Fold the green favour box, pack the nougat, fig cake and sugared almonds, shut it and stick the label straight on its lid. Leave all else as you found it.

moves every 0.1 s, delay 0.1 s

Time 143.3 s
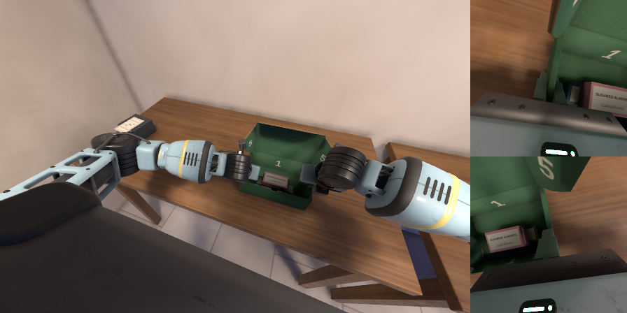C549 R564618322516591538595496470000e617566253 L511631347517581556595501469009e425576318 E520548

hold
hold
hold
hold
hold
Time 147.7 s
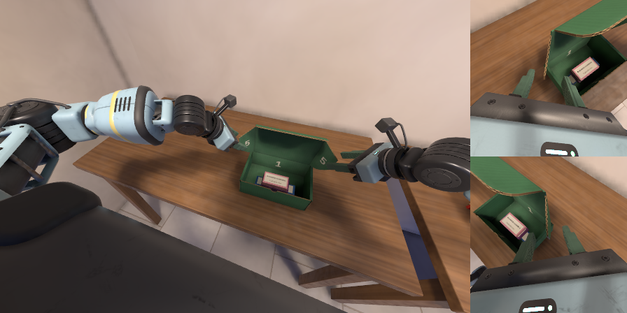C549 R575595328473572564582483554054e633556228 L505594351555572542545517412055e399553314 E520548

R499503501 L502503501
R500501500
hold
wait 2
L499501499
hold
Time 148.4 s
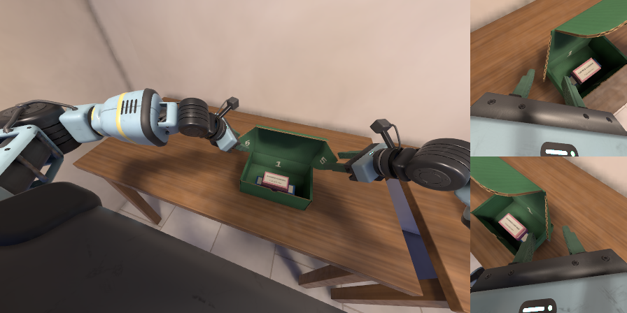C549 R575596329473572564583483554054e633556229 L505595352555572542545517412055e400554314 E520548

L499500499
hold
hold
hold
R500500500500500500460 L500501500500500500460
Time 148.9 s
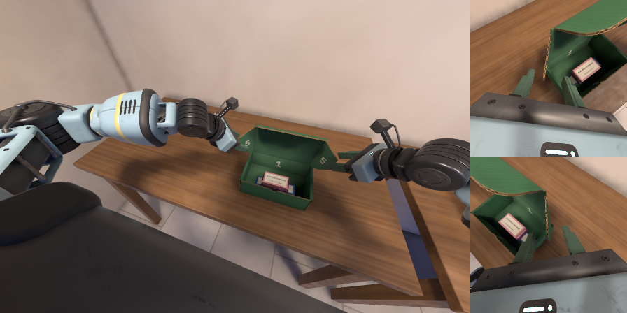C549 R575596329473572564583483554054e633556229 L505595351555572542545517412055e399554314 E520548

R500500500500500500460 L500501500500500500460
R500500500500500500460 L500500500500500500460
R500501500500500500468 L500500500500500500462
hold
hold
